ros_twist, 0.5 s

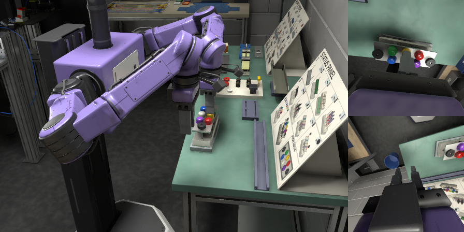R 421 -259 182, 0 0 -100, -6 100 0, 28. L 427 -17 105, 0 0 -100, 7 -100 0, 0. Camera 662 -1039 672, -29 82 -49, 95 31 -4

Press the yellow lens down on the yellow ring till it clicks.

right_twist: {linear: {x: 0.000, y: 0.000, z: 0.000}, angular: {x: 0.00, y: 0.00, z: 0.00}}
right_gripper: {position: 0.028}
left_twist: {linear: {x: -0.021, y: 0.000, z: 0.101}, angular: {x: 0.00, y: 0.00, z: 0.00}}
left_gripper: {position: 0.022}
